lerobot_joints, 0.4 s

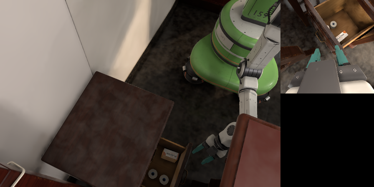R joints 10 -12 -22 103 -33 -70 39, 726 -46 206, 45 -36 -82, -43 -89 16, 52. Torso joints 83. Camera 1011 -236 1251, -40 -17 -90, -41 91 1
{"j1.pos": 10.2, "j2.pos": -11.6, "j3.pos": -22.4, "j4.pos": 102.7, "j5.pos": -32.6, "j6.pos": -70.1, "j7.pos": 39.2, "grip.pos": 55, "t1.pos": 82.8}

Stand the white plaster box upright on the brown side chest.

{"j1.pos": 15.3, "j2.pos": -8.9, "j3.pos": -19.3, "j4.pos": 107.4, "j5.pos": -21.9, "j6.pos": -78.9, "j7.pos": 43.7, "grip.pos": 55, "t1.pos": 82.9}
